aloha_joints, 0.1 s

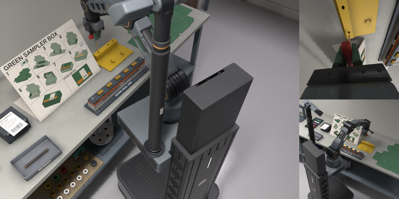R joints -5 42 74 0 64 -101, 613 48 158, -1 0 -100, -96 -27 1, 17. Torso joints 490. Base. Camera -544 569 1168, 50 -38 -77, -59 -81 2
[-0.086, 0.740, 1.285, 0.002, 1.123, -1.756, 0.18, 0.490, 0.000, 0.000, 0.000]

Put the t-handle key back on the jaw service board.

[-0.082, 0.751, 1.285, 0.002, 1.112, -1.760, 0.00, 0.490, 0.000, 0.000, 0.000]
